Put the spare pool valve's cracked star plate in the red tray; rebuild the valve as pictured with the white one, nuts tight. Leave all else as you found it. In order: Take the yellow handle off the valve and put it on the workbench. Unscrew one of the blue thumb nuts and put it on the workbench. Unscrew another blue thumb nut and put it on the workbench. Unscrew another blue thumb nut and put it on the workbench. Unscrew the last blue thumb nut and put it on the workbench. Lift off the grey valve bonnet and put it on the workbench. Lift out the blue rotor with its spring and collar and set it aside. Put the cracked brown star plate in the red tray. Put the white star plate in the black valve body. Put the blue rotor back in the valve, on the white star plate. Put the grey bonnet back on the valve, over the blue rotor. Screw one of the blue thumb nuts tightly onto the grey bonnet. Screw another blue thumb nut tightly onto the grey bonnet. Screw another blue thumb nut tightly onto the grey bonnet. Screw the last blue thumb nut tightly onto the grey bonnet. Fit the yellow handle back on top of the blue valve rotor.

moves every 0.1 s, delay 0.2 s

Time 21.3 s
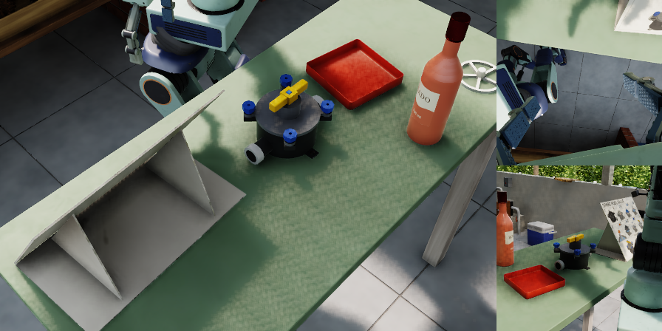C550 R447708507501600500465501406138e476607583

hold
R500498500
R500492500e500491500
R500483500e500482500
R500476500e500477500
R500473500e501478501
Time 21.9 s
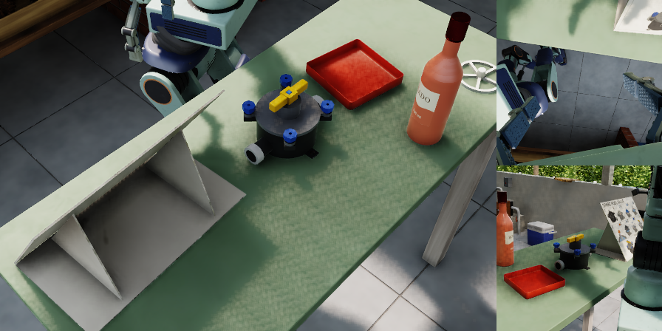C550 R447705507501600500465501406138e476605583

R500475500e500479501
R500478500e500479500
R500481500e500479499
R500479500e500479500
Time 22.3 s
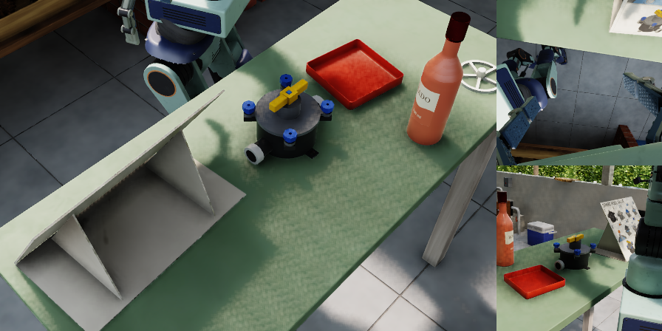C550 R447694507501600500465501406138e476596584

R500481500e499480499
R500487500e499481498
hold
hold
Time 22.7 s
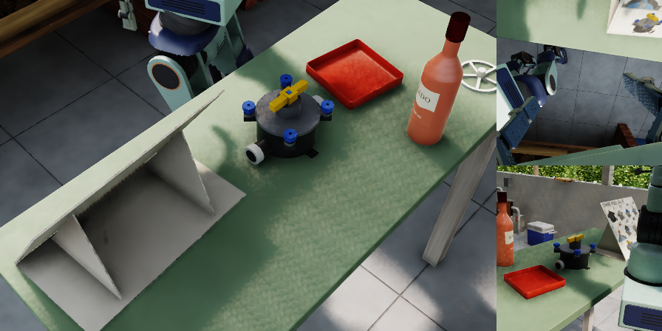C550 R447686507501600500465501406138e476587584

hold
hold
hold
R506500497500505500460
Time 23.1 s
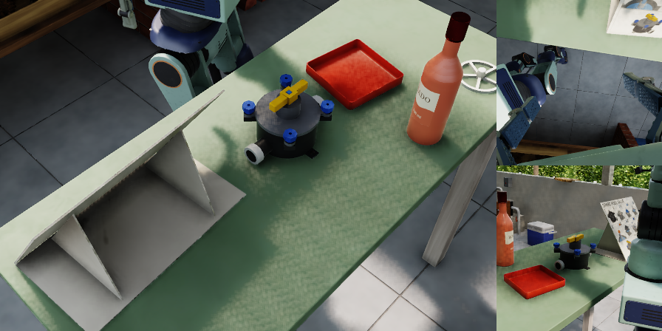C550 R447686507501600500465501406138e476584583

R514500494499511501460
R526500488499520501460
R537500484500529500460
R546499480500535499460
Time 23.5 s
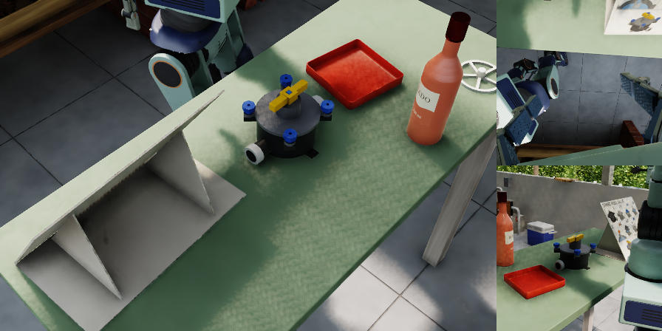C550 R451686505500600500454500411126e476584583

R551499477499539499460
R551498477499540499460
R551499478500540499467
R551499477500541499500
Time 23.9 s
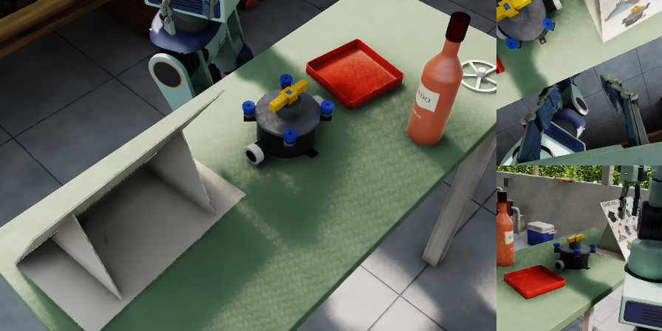C550 R471685497499600500416499446070e476584580

R550499478499540499500
R551499478499540499500
R552500478499541498500
R549502478499540499500
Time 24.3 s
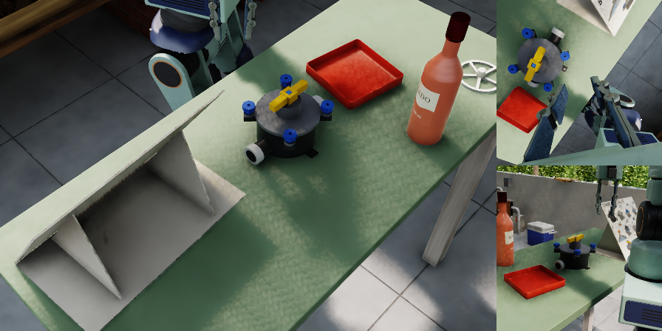C550 R493685488499600501400499504044e476585570

R548503479499538499500e505508468
R537507483499531499500
R524510489499523499500
R512512495499513499500
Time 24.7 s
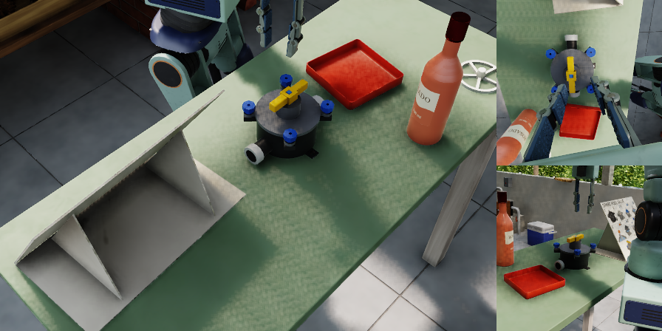C550 R514686479499600501417499556044e478588555

R504512498
R499508500
hold
hold
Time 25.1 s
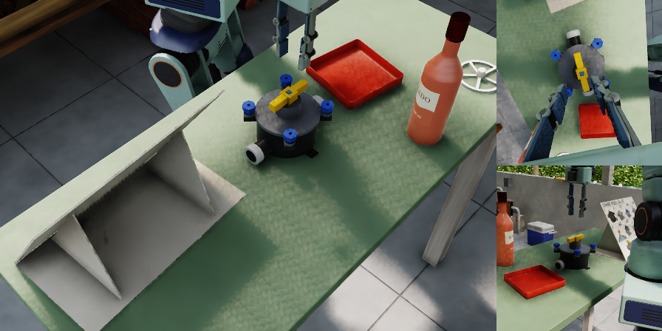C550 R519691477499600500428500569044e480590549

hold
R500507501
R500515503
R499526504
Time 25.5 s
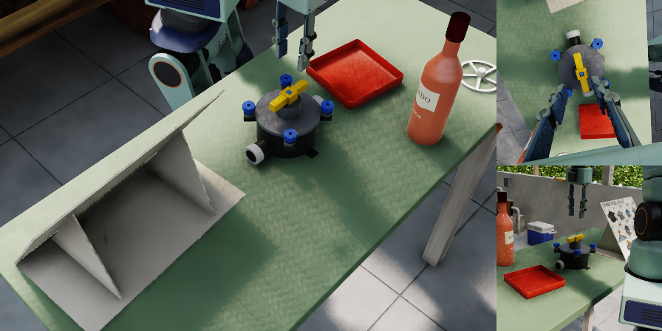C550 R518691477500600500428500569044e480590550

R499533504500501500500
R500529502
R500520501
R500509501
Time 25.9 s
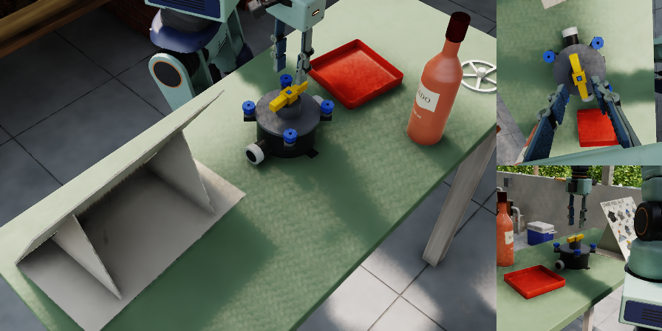C550 R518703479500600500428500570044e481591547

R500503500
hold
hold
R500504500
R500509500
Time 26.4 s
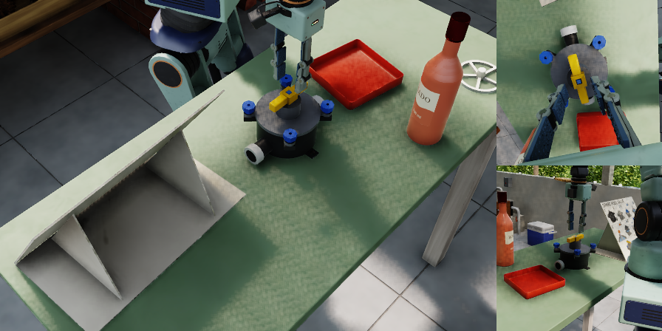C550 R518707479500600500428500570044e481592545

R500517500
R500522499
R500519500
R500512500500500499500
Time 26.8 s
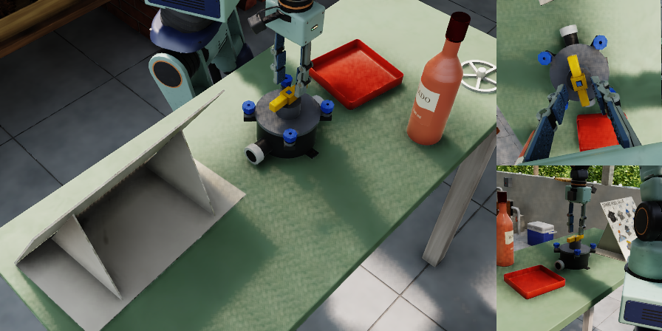C550 R518710479500600500428500570044e482593543

R500506500
hold
R500500500
R500500500500500500474
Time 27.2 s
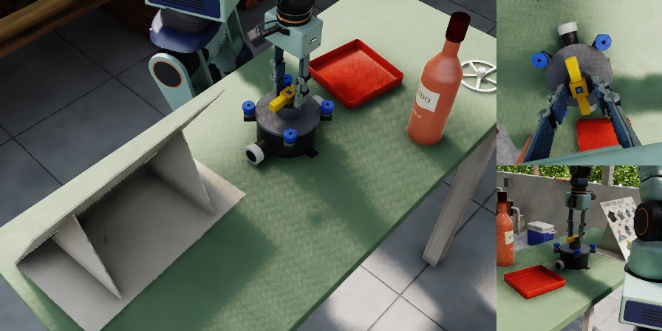C550 R518716479500600500428500570044e482595540

hold
R500500500
hold
hold
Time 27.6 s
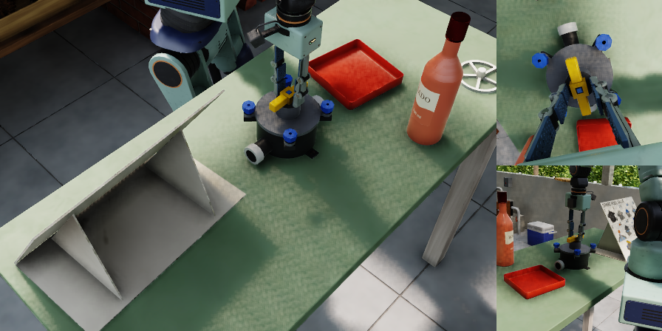C550 R518717478501600500428500570034e482595540

hold
R500500500500500500492
hold
hold
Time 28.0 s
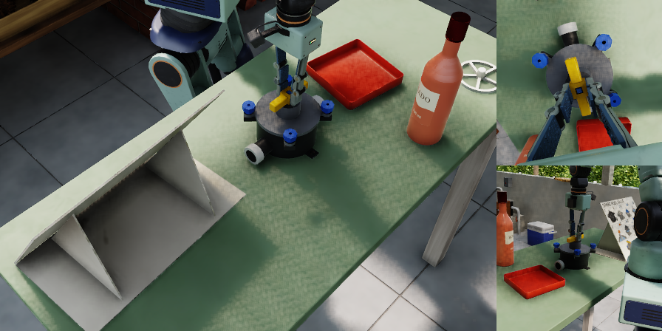C550 R518717478501600500428500570025e482595540

hold
hold
R500493500e496498503
R500486500e496496506
R500479500e497494510
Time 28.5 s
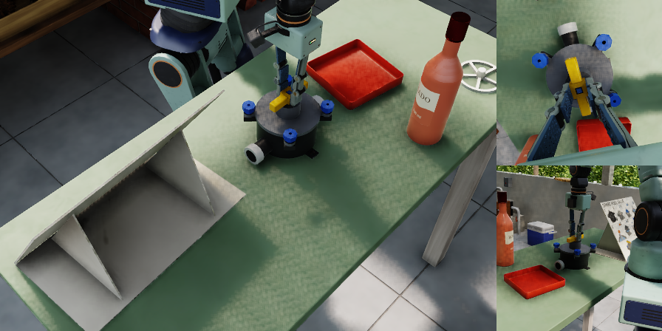C550 R518716479500600500428500570025e482595540

R499477502500501500500e498494513
R495481509500504500500e497492517
R490491520500507500500
R484503532500512500500
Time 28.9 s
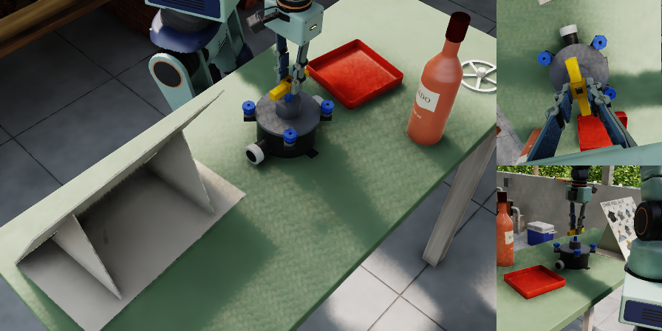C550 R518708479501600500429501571025e481593544

R480513541501515500500
R478521544501517500500
R479526542501518501500
R483534536501517501500
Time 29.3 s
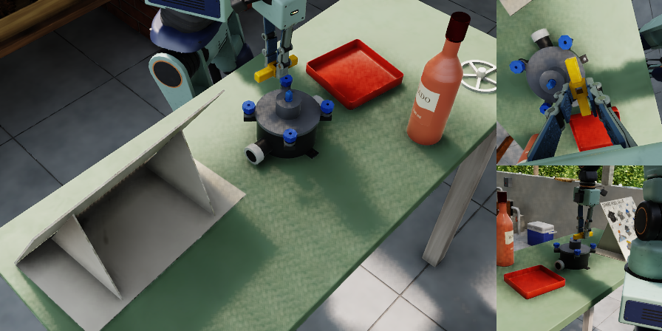C550 R510711494501600500444501583025e479588555

R486542529501517500500
R492547517500517500500
R497548506500516500500
R500542501500512500500
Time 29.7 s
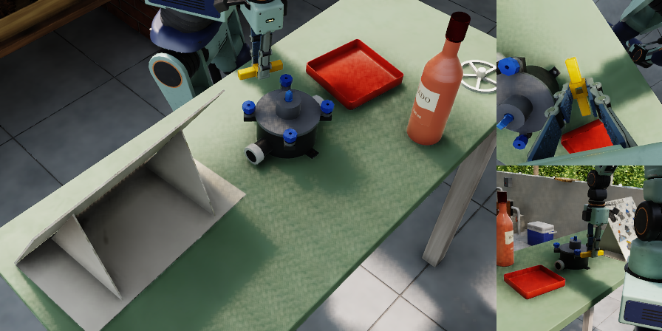C550 R503727508500600500468500595025e480587558

R500533500500508500500e508515469
R500520500e504510481
R500512501499501500519
hold
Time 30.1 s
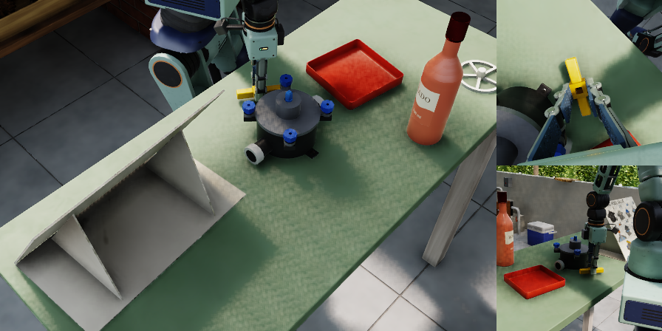C550 R503743509500600501484499599025e484594542

R500501500
hold
hold
hold
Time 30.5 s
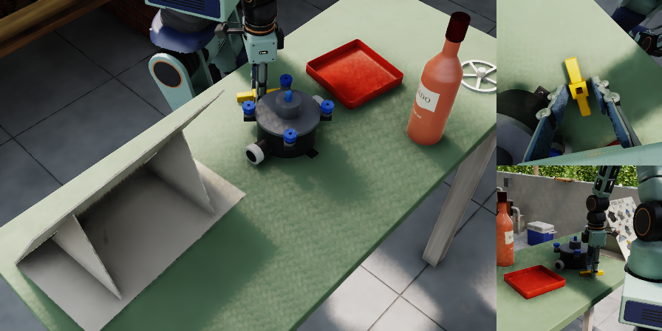C550 R503745509500600500484500599044e485595539

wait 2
R500493500
R500485500500500500495
R500473500500502500500
R500463498500505500500
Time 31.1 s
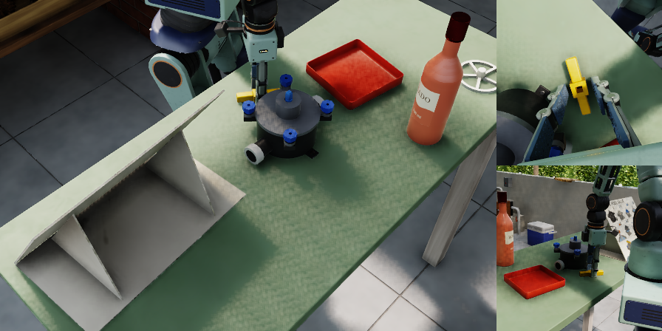C550 R503743508500600500484500599044e484595540

R502456492500509500500
R505452484500511500500
R508455473501511500500
R511461463501512500500
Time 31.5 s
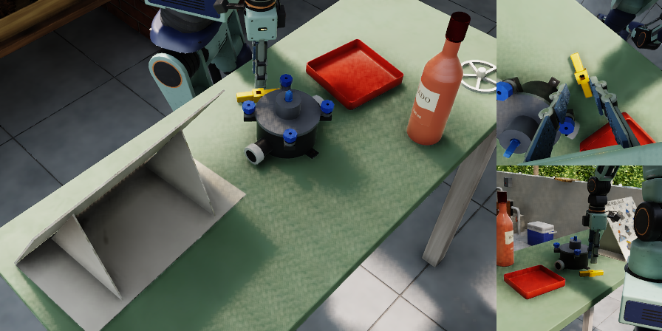C550 R503727506500600499493501600039e481589554

R513471456501512500500
R514476451500512500500
R514481448500512500500e503511468
R515487448500511500500
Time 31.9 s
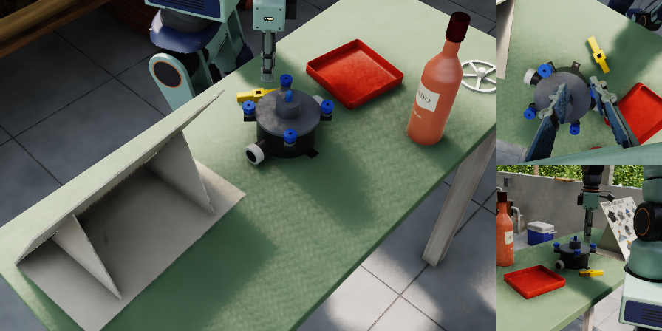C550 R508711490500600500510500599039e481588556

R515494448499511500500
R516500449499511500500
R512509460499510500500
R508517473499508500500
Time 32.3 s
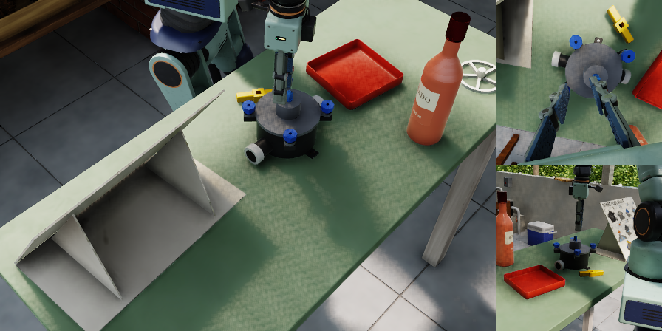C550 R515706468500600501527499596039e484594541

R504519486
R501516496
R499509500
hold
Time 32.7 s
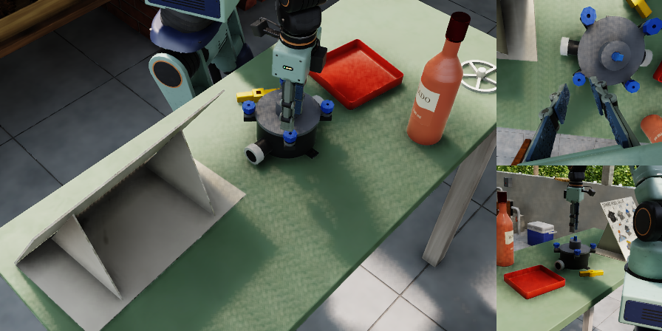C550 R519713458500600501536499593039e488602529

R500500500
hold
R500500500
R500505500500501500500
R501510500
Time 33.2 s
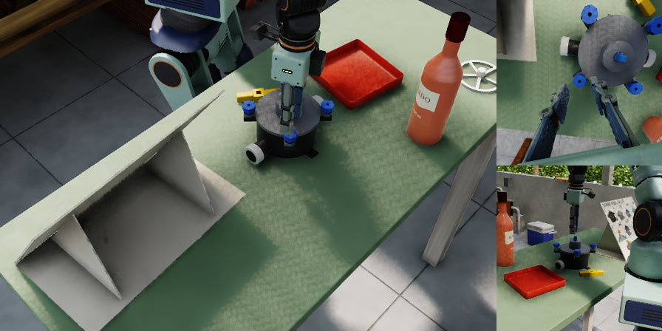C550 R518714458500600500536500593039e489603529

R501518500
R501523500500501499500e499508490
R501521500e498507491
R500514500499500500478
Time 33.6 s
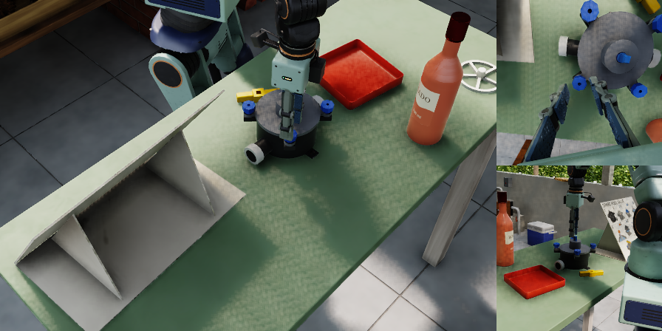C550 R519720458500600500537500593039e489604527

R500507501499499500500
R500502500500494500500
R500499499500475500500
R500499500500455500500
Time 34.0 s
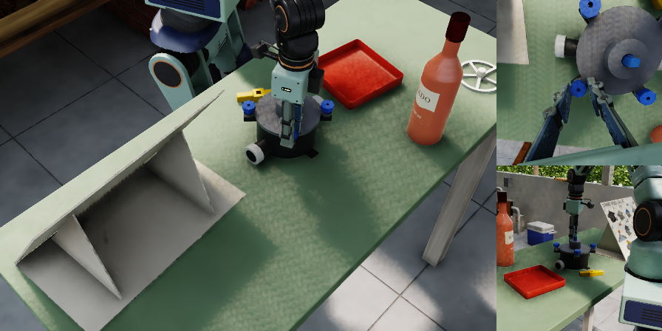C550 R519725458500600500536500593026e489606524

R500499500500445501500e484503494
R500499500500444501500
R500499500500442500490
R501499500500443501500
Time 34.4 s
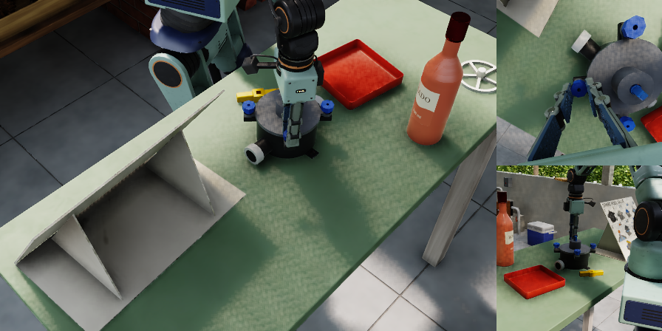C550 R519725458500600500471500596025e485607523

R501499500500443501500e484505493
R501499500500443501500
R501499500500443501500
R501499500499444501500e485507494
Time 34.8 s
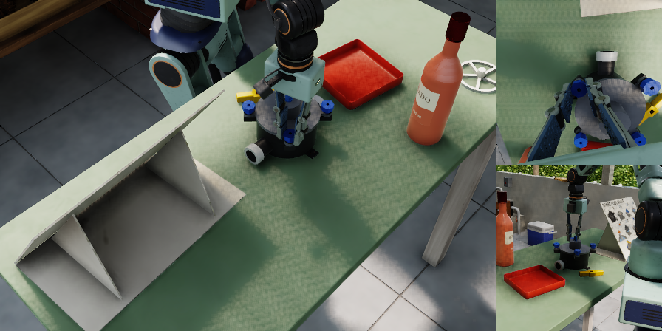C550 R518725458501600500409501541025e478609520

R501499500499443501500
R502499500499442501500
R502499500499442501500e485508494
R502499500498443501500
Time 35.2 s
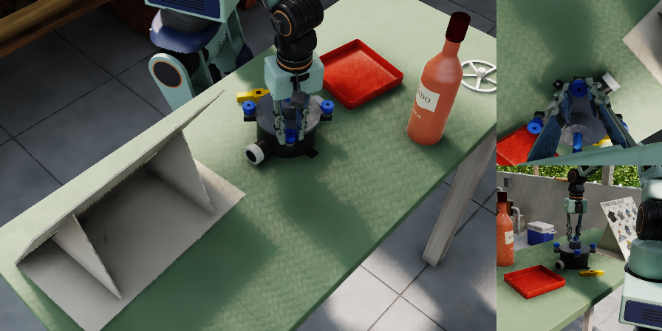C550 R518725458501600501409501459025e471612517

R502499500498443501500
R502499500498443500500e485510494
R502499500498442500500
R502499500498442500500e484511495
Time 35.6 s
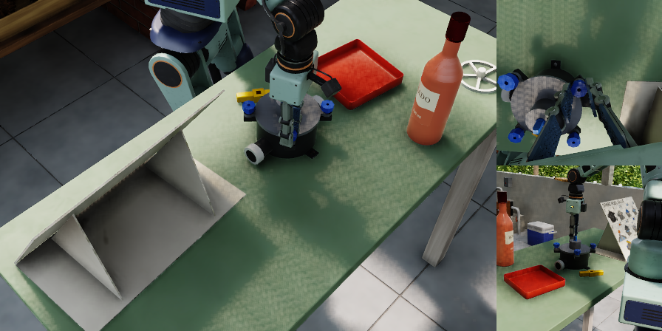C550 R518725458500600502471502404025e464616514

R503499501498443499500
R503499501498444499500
R503499501498442499500e485513495
R502499501498443499500
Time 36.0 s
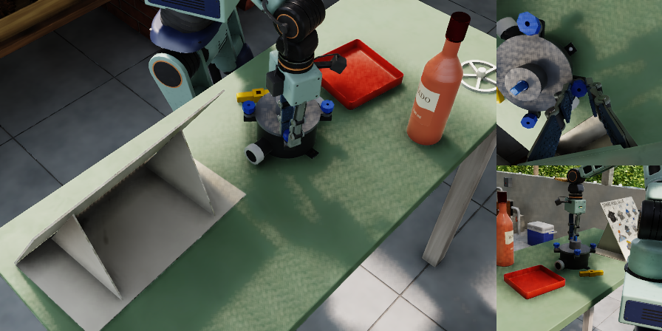C550 R518725457499600502553502415025e458622511

R502499501498442498500
R502499501499443498500e485515496
R502499501499442498500
R502500501499443498500e486516495
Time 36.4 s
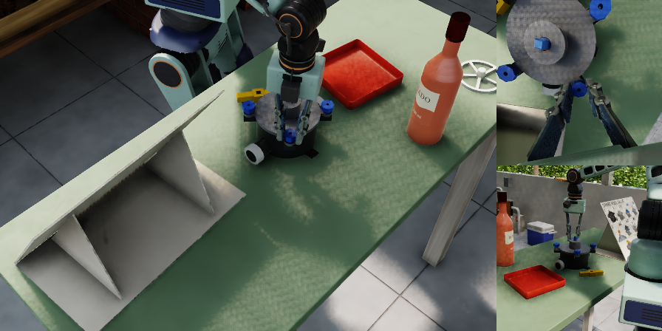C550 R518725457498600501599502484025e453628508

R502500501500444498500
R502500501500446498500
R502500501500465498500e492512497
hold
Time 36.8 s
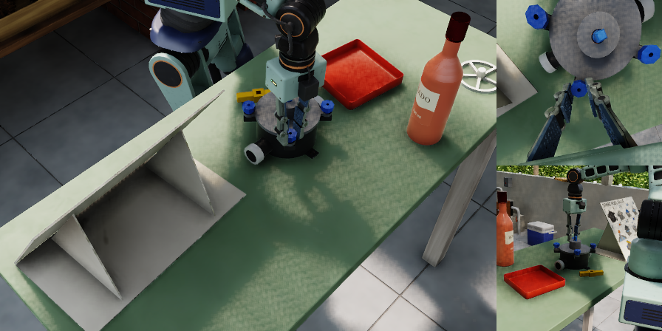C550 R518725457499600500578501563025e449634506

hold
hold
R502499501501504498511
R502499501501511498500
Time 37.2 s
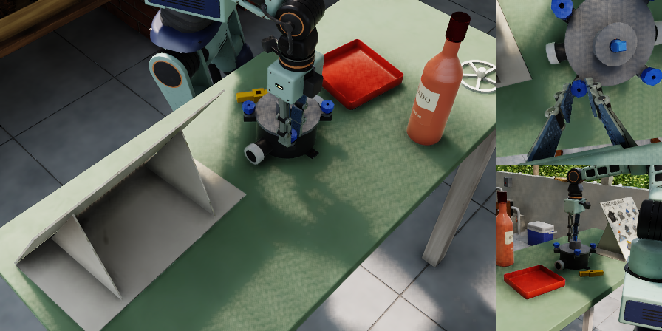C550 R518725457499600499563501577025e447637505

R502499501501530498500
R500501501501549499500e506488504
R500501500501557499500
R499501500500560499500e509484506
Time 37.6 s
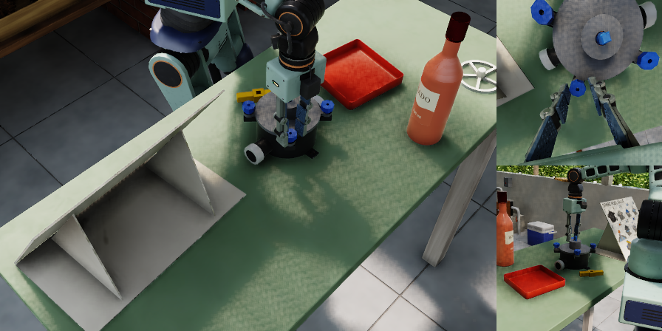C550 R519724458500600500584500555036e448635506

R499500501500559500500
R500500501501560500500e511485506
R500500500501560500500
R500500499500559500500
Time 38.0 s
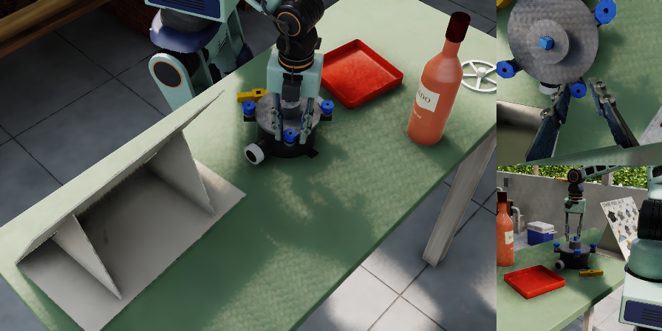C550 R519725458500600500595500469036e452628508

R500499500500559500500e513485507
R500499501500558499500
R499500500500559499500
R500500500501560500500e516488507
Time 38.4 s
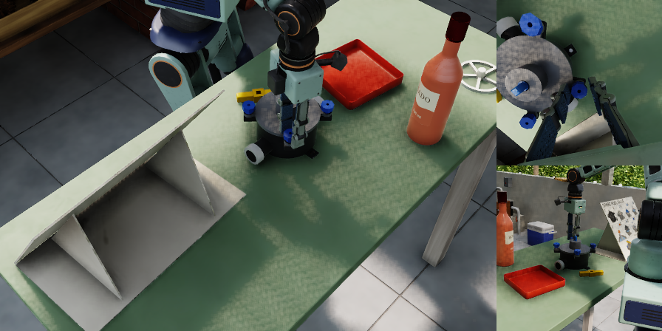C550 R519725458500600500536500407036e457621511

R500500500501560500500
R500500499500559500500
R500499500500559500500e515489507
R500499500500559499500
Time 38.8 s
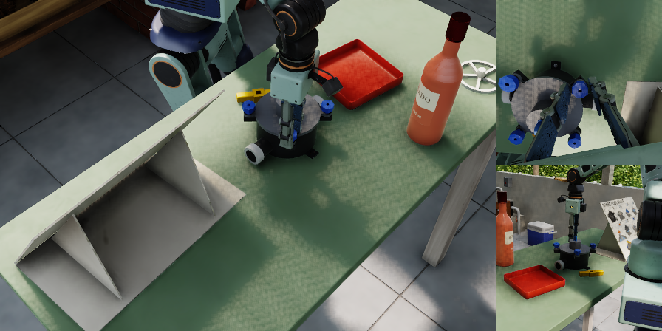C550 R519725458500600500450500413036e464616514

R499500500500559499500
R500500500500560500500
R501500500500560500500e516494506
R500500500500559500500
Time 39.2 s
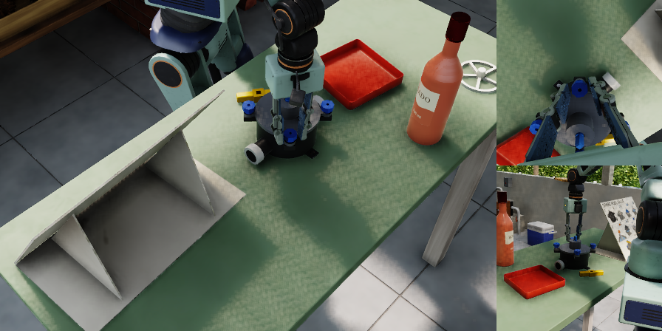C550 R518725458500600500401500484036e471611518

R499500500500558499500
R500500500500559499500
R500500500500559500500e515496505
R500499500500559500500
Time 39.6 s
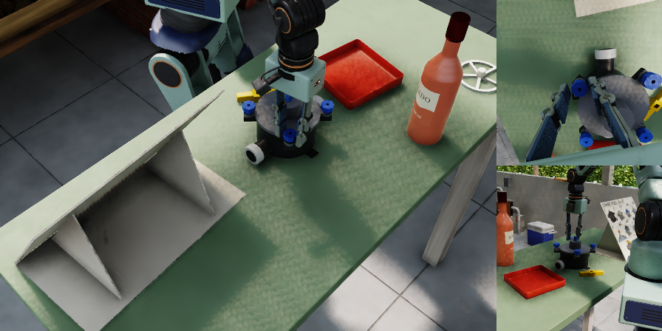C550 R519725458501600500425501567036e479608521

R499500500500559500500
R500500500500560499500
R500500500500559499500e514498505
R499500500500554500484
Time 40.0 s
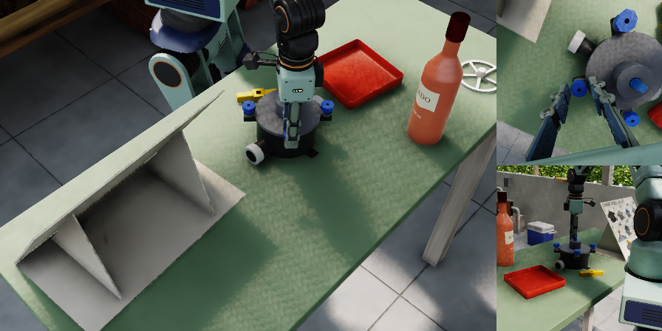C550 R519725458500600500505500600036e486607523

R500500500500530500500
R501500500500502500500
R500500501500473501500
R500500501500451501500e485501495
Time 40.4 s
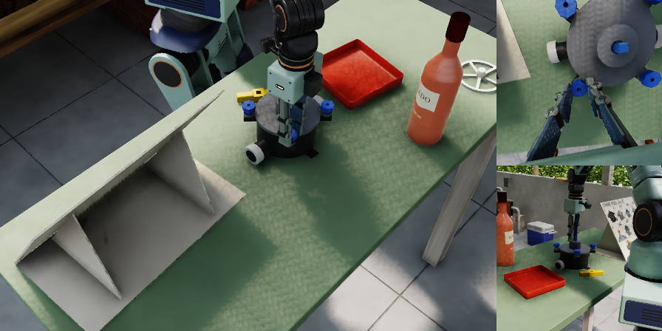C550 R519725458501600500560500580026e491606525

R500500501500442500493
R500500500500440500500
R500500500500440500500
R500500500500441500500e482505493
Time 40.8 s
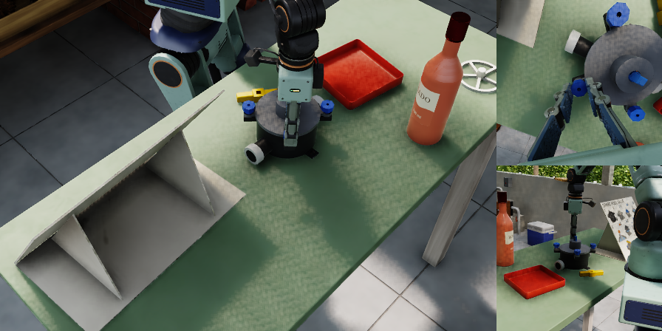C550 R519725458500600500494500600025e486606523

R500500500500441501500
R500500500500440501500
R501500499500441501500e483506493
R501500499500440501500
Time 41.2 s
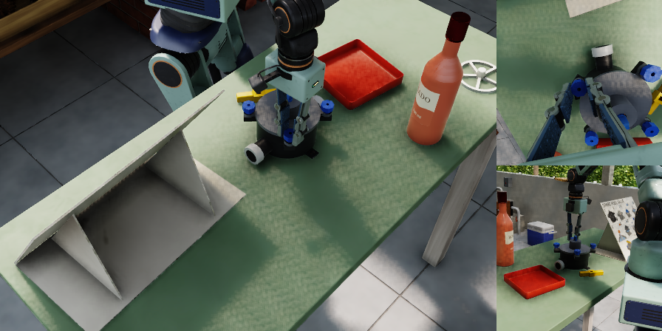C550 R519725458501600500419501558025e479608521

R501500499500441501500
R501500499499440501500e484509493
R502500499499441501500
R502500499499440501500
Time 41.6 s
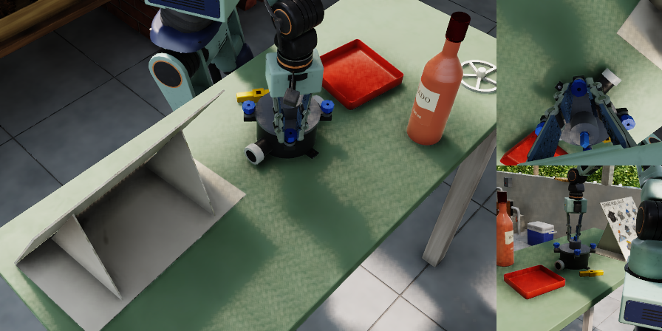C550 R518724458501600501403501474025e472611518

R502500500499440501500e484510493
R502500500498439500500
R503500500499440500500
R503500500499441500500e485512493
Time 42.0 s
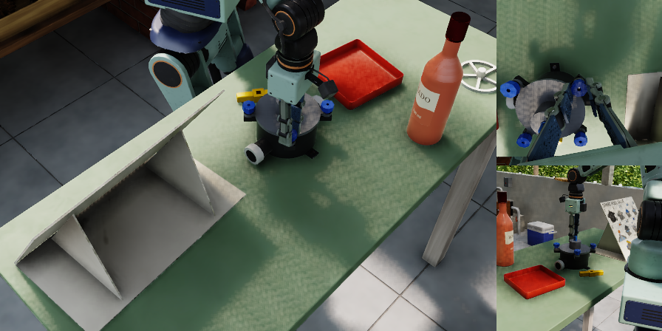C550 R518724458500600501460501408025e465616515

R503500500499441499500
R503500501499441499500e484514494
R503500501499441499500
R503500501499441499500e485516494
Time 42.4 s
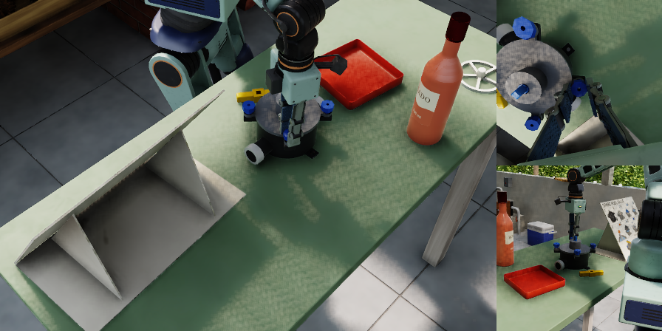C550 R518724457499600501546501411025e458621511

R503500501499440499500
R503500501500440499500
R503500501500440499500e487517493
R502500502500440499500
